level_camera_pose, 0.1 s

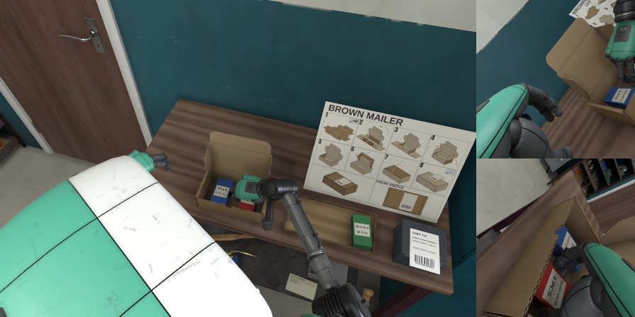R 26 933 555, 10 94 33, -96 0 28, 46, tips 15 16 124, 24 77 125, 6 77 125, -10 43 56, -22 42 51. L -236 784 549, 22 88 41, -69 44 -58, 43, tips 15 -17 124, 23 -75 125, 6 -76 125, -10 -40 66, -21 -39 60. Base. Camera 1737, -1 79 61, 100 1 0
R507733389510594533404500528046t500500500i500500500m500500500r500500500l500500500 L441696387522588541431544442043t500500500i500500500m500500500r500500500l500500500 B500500500

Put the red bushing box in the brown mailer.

R507734389510594533404500528047t500499500i500501500m500501500l501499501 Li500501500m500501500l500500499
